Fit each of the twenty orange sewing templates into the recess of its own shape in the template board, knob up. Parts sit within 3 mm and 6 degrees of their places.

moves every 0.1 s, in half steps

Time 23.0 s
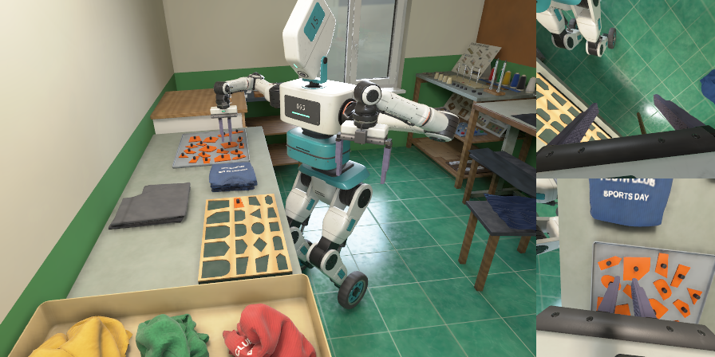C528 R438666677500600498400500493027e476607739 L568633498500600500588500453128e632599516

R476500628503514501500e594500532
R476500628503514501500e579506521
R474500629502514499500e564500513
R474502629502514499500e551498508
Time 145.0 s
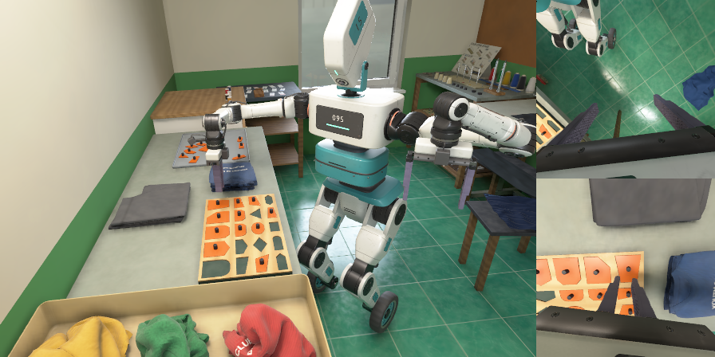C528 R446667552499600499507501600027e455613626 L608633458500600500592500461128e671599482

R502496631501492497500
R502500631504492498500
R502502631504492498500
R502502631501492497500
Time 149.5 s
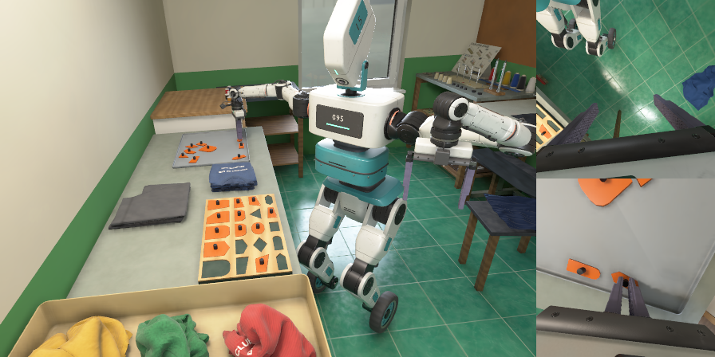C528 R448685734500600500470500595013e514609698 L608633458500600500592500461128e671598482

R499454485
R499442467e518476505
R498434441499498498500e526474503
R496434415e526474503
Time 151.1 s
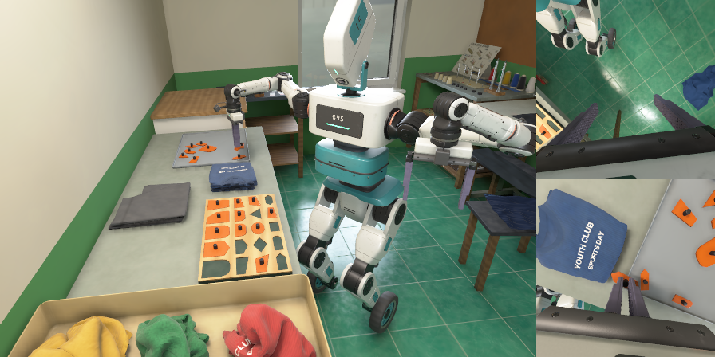C528 R454664648500600501463499593013e511599696 L608633458500600500592500461128e671598482

R531502378e424512473
R534500379497496499500e415518464
R536500379
R539500380499498498500
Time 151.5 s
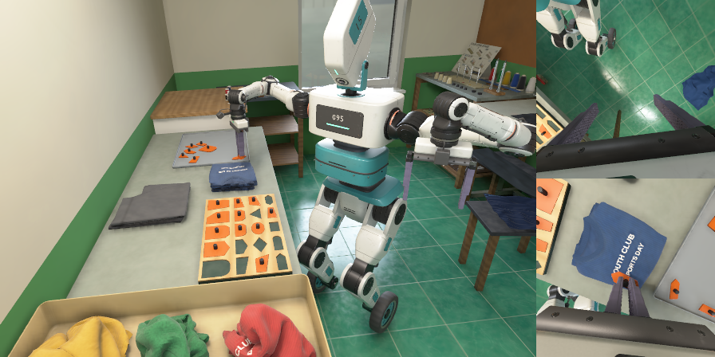C528 R462664621500600500461500592013e493602689 L608633458500600500592500461128e671598482

R544502380499496498500
R546500381
R550500384498498501500
R551500386498496501500
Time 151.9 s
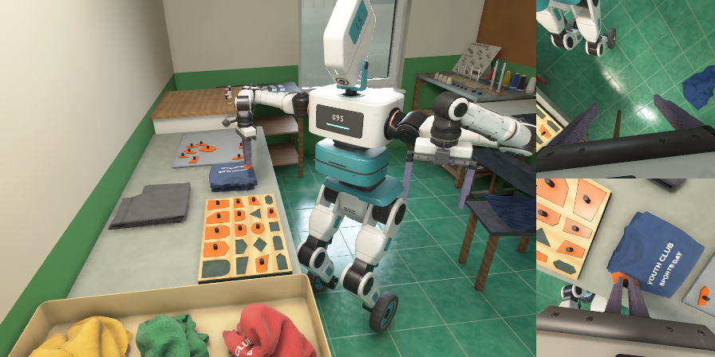C528 R471664595500600501459499591013e470608669 L608633458500600500592500461128e671598482

R553500387
R556502388499498498500e439522363
R557508394499498498500e457514367
R554514402498496501500
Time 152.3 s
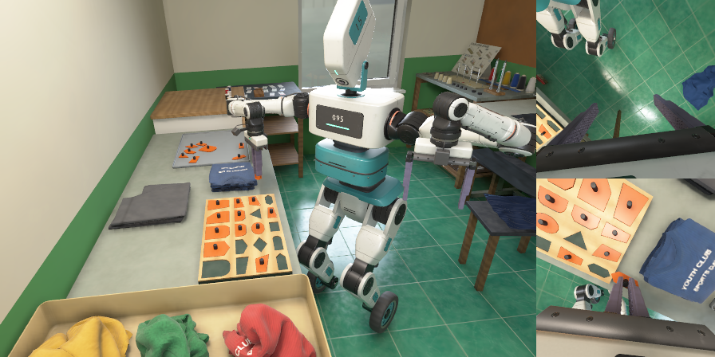C528 R483665571500600501457499590013e457613639 L608633458500600500592500461128e671598482

R546528422
R537540439497498499500
R524544459
R515542477
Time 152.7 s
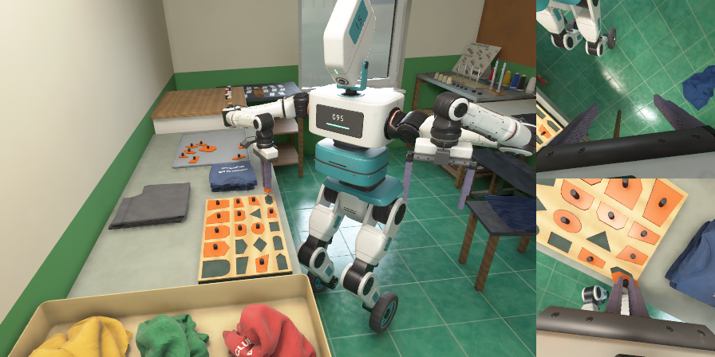C528 R492673557500600500455500589013e455618622 L608633458500600500592500461128e671598482

R506534490
R501524497
R500514500
hold
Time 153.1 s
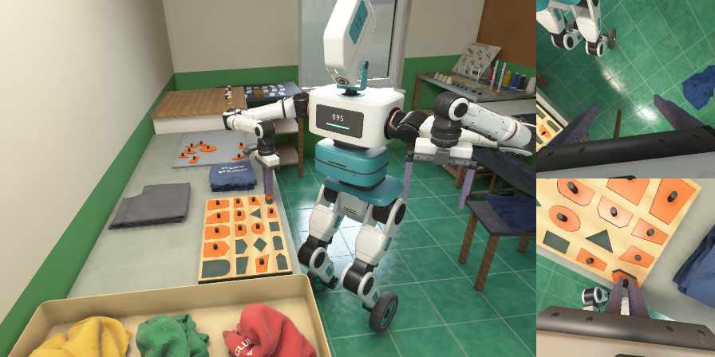C528 R492678556500600500455500589013e456621621 L608633458500600500592500461128e671598482

hold
hold
R499510498500498500500
R499520498
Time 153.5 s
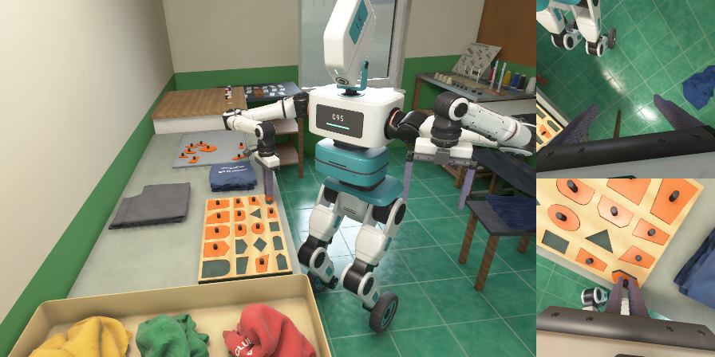C528 R492680556500600500455500589013e456621621 L608633458500600500592500461128e671598482

R500524500
R500522500
R500516500
R500512500
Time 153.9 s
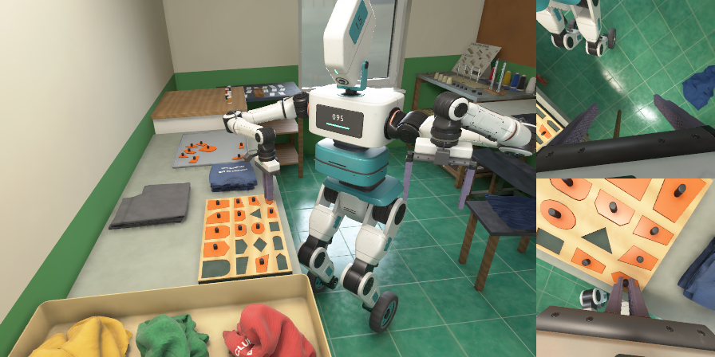C528 R492684556500600500454500589013e456623621 L608633458500600500592500461128e671598482

hold
hold
hold
R500502500500500500514
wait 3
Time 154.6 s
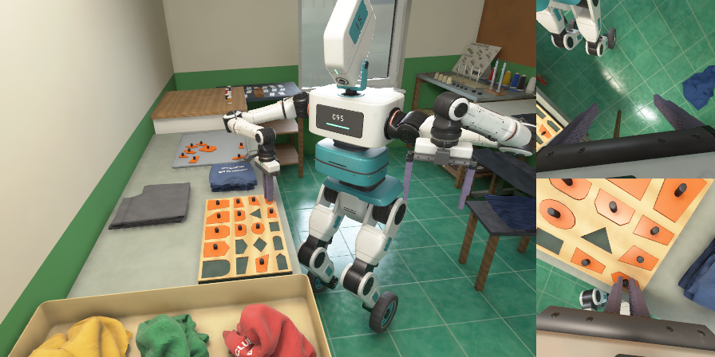C528 R492684556500600500454500589025e456624621 L608633458500600500592500461128e671598482

hold
hold
R500492500
R500480500
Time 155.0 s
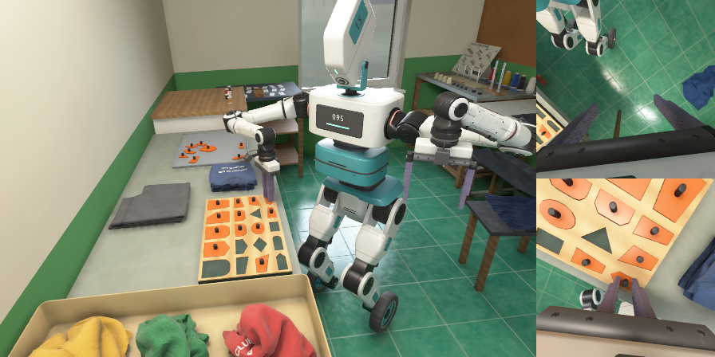C528 R492683556500600500454500589027e456624621 L608633458500600500592500461128e671598482

R497464504
R495448512
R483440529
R467440552
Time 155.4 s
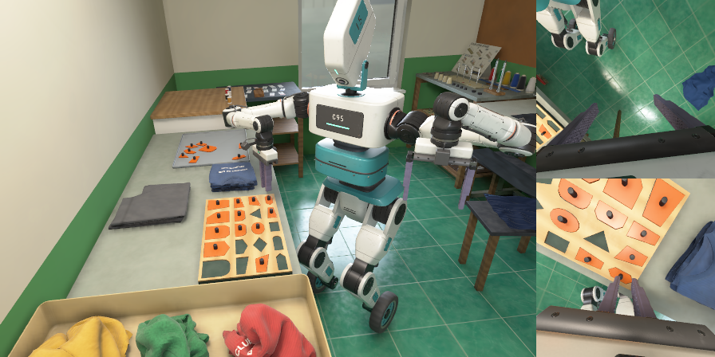C528 R490672560500600499454501589027e455619624 L608633458500600500592500461128e671598482

R455452576
R446470598
R441486611
R441494616
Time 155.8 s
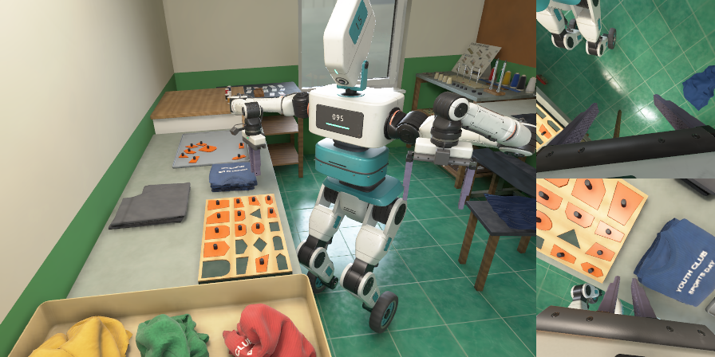C528 R478666582500600499454501589027e460613651 L608633458500600500592500461128e671598482

R447498618
R449500619
R451500622503500501500e597466611
R454500623
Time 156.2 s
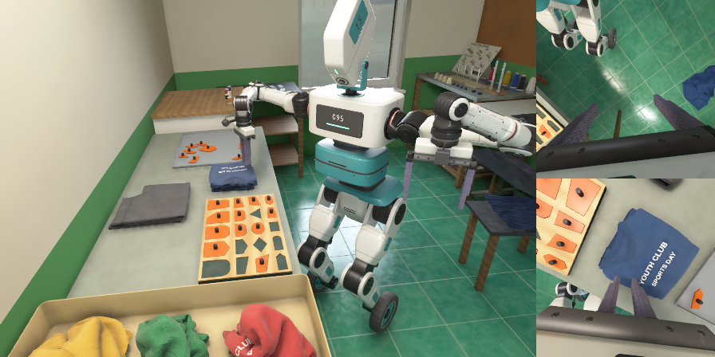C528 R467666608500600499454500589027e479605679 L608633458500600500592500461128e671598482

R458500623
R462500626
R463500625e596484546
R468500625e588492535
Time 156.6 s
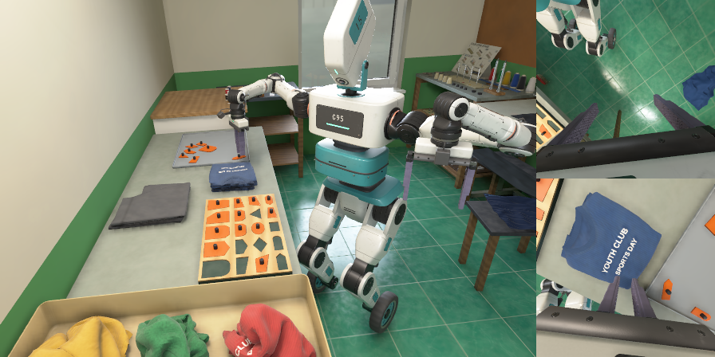C528 R459666635500600499454501589027e503600694 L608633458500600500592500461128e671598482

R472500628e582494526
R476500628e571494518
R479500629e560498513
R481498630e551496508
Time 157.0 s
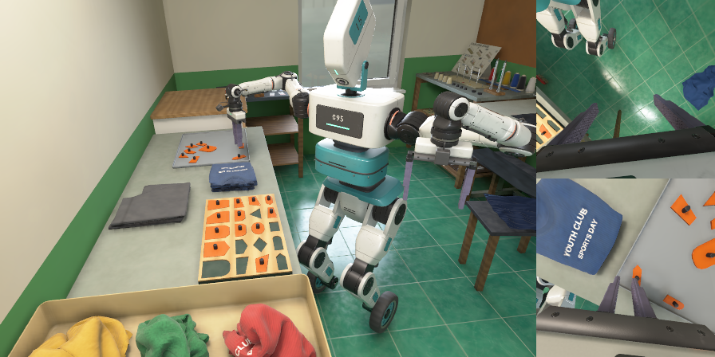C528 R454666663500600499455501589027e519599698 L608633458500600500592500461128e671598482

R486504630e541502507
R490512630
R493524626
R495536621
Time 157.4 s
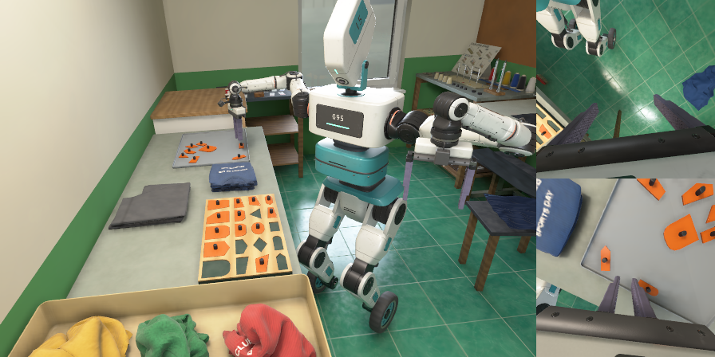C528 R452670691500600499455501589027e527599699 L608633458500600500592500461128e671598482

R498542604e501518502
R499546583
R499540561
R499528538
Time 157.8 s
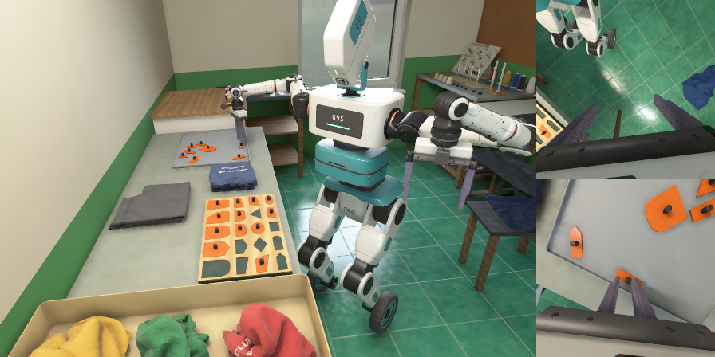C528 R453679708500600499454501589027e527603700 L608633458500600500592500461128e671598482

R500518518
hold
hold
hold
